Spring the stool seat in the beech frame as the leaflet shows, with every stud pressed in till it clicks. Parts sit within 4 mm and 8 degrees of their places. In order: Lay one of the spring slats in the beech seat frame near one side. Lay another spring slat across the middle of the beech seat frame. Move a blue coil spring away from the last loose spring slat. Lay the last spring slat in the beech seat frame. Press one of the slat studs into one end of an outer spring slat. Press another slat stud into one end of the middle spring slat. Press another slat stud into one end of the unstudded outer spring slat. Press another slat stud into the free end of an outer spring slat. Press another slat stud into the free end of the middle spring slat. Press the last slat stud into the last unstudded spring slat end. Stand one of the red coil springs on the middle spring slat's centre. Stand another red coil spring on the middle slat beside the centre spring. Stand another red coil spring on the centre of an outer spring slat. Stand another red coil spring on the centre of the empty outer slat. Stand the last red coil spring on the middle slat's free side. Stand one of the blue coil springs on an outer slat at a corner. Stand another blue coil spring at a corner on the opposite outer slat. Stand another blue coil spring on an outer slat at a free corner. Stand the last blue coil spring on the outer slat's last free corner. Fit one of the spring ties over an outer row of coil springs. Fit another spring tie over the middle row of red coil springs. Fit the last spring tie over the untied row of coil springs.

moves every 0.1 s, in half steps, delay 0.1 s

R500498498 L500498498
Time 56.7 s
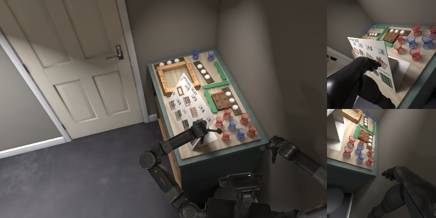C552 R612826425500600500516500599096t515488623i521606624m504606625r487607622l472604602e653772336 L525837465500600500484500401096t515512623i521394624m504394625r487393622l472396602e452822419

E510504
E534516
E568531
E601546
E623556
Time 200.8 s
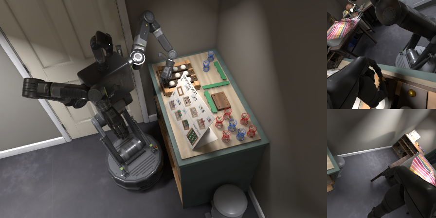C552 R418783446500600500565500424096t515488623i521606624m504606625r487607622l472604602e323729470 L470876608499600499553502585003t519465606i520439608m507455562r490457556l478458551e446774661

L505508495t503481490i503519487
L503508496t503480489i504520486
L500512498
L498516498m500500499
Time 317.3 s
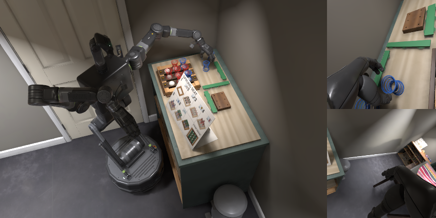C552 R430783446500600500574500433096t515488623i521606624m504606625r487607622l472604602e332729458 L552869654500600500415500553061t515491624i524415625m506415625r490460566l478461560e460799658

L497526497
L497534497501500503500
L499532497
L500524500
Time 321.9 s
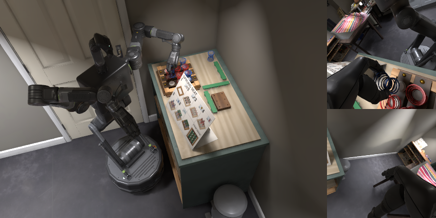C552 R430783446500600500574500433096t515488623i521606624m504606625r487607622l472604602e333729458 L483849611500600501545500589039t515480624i524426625m506425625r490457556l478458551e431800666

L496552494498512499500
hold
hold
hold
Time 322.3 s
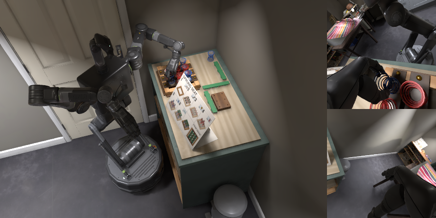C552 R430783446500600500574500433096t515488623i521606624m504606625r487607622l472604602e333729458 L482861610500600500553500585039t515480624i524426625m506425625r490457556l478458551e433802665

hold
L503502499
L504506499501500498500
L503514499t502487498i499507499
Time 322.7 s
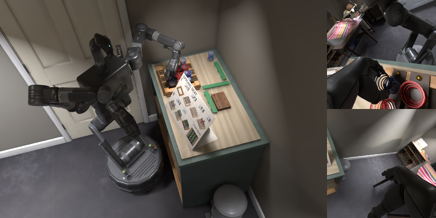C552 R430783446500600500574500433096t515488623i521606624m504606625r487607622l472604602e333729458 L482861610500600500553500585039t515480624i524426625m506425625r490457556l478458551e433802665

L501518498
L499520497
L501518498
L501514498
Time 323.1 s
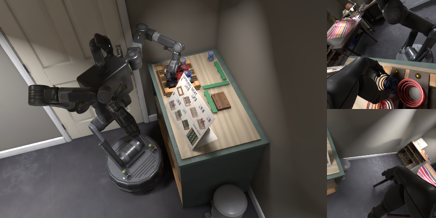C552 R430783446500600500574500433096t515488623i521606624m504606625r487607622l472604602e333729458 L482864611500600500553500585039t516480624i524426625m506425625r490457556l478458551e433802665

L501512498
hold
hold
hold
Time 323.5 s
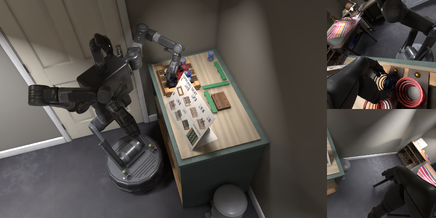C552 R430783446500600500574500433096t515488623i521606624m504606625r487607622l472604602e333729458 L482867611500600500553500585039t516480624i524426625m506425625r490457556l478458551e434803665

hold
Lt500493499i499503500m500503500
Lt500501500i500501500m500501500
Li500499500m500499500
Lt500502500i500498500m500498500
Lt500502500i500497500m500497500
Lt500503500i500497500m500497500
Lt500508500i500492500m500492500r500501504l500501503
Lt500508500i500492500
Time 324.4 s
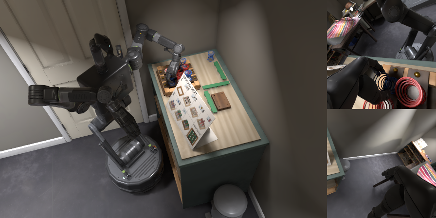C552 R430783446500600500574500433096t515488623i521606624m504606625r487607622l472604602e333729458 L482867611501600500553500585046t516483624i524423626m506422625r490457556l478458551e434803665

Lt499506500r500502507l501502506
Ll501501503
Lr500499503l500500503
Lr500500502l500500502
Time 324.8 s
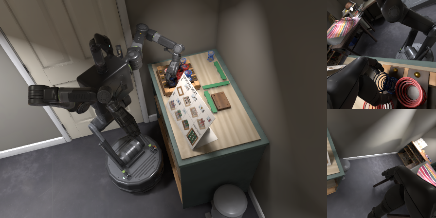C552 R430783446500600500574500433096t515488623i521606624m504606625r487607622l472604602e333729458 L482867611501600500553500585060t515491624i524415626m506415625r490459563l478460556e434803665

Lr500500502
L499494496
L501482496500498500500l501500501
L501466498r500501501
L515456511501490498500
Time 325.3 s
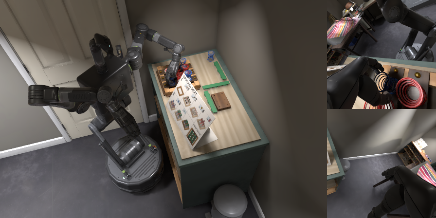C552 R430783446500600500574500433096t515488623i521606624m504606625r487607622l472604602e333729458 L482867611501600500553500585061t515491624i524415626m506415625r490459565l478460558e434802665

L536454531499476497500l500501501e487504500
L563462552497462495500e487510500
L578476565497454495500
L586486572499450496500
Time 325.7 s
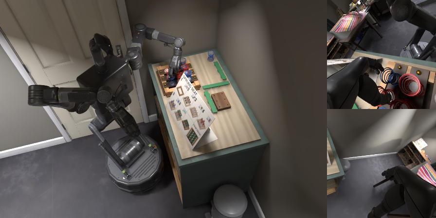C552 R430783445500600500574500433096t515488623i521606624m504606625r487607622l472604602e333729458 L489858616503600499540500592061t515491624i524415626m506415625r490460566l478461559e431803666

L585494570500448494500
L580496566501448492500
L576498563501448492500
L574498562502448492500
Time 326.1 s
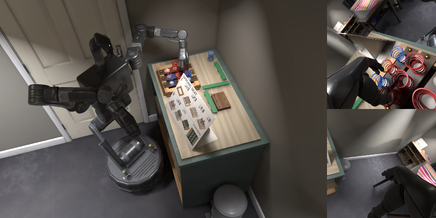C552 R430783446500600500574500433096t515488623i521606624m504606625r487607622l472604602e333729458 L505856631506600499506500600061t515491624i524415626m506415625r490460566l478461560e433803665

L571498559502448492500
L570498556504448493500
L570498556504448493500
L570498556504448493500
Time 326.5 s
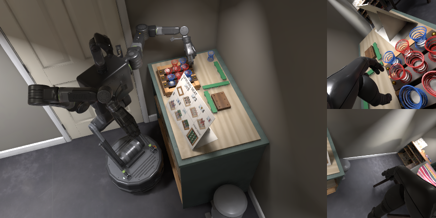C552 R430783446500600500574500433096t515488623i521606624m504606625r487607622l472604602e333729458 L518856642510600502475500597061t515491624i524415626m506415625r490460566l478461560e435803665

L571498555504448493500
L570498556504448493500
L573498555506448494500
L574498558506448494500
